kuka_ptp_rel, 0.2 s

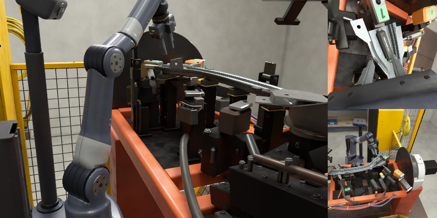R joints -36 20 26 1 107 94, 426 275 378, 36 28 -89, 75 47 45, 42. Torso joints 519. Camera -7 -813 480, 35 89 -29, 93 -36 2

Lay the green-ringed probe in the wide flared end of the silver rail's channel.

PTP_REL {A1 1.71, A2 -5.52, A3 4.43, A4 -0.52, A5 -1.03, A6 -2.22}
